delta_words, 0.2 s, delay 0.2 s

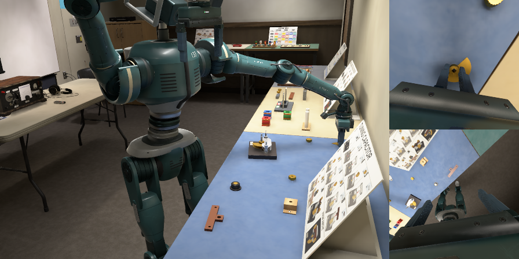R 13 121 925, 0 100 0, -76 0 -65, 110. L 639 616 1457, -1 100 -2, 27 2 96, 23. Base. Camera 631, -1 34 94, 100 4 0

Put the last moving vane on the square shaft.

R right 0 L left 13 up 35 away 6 cw 8 close 23 B500500500
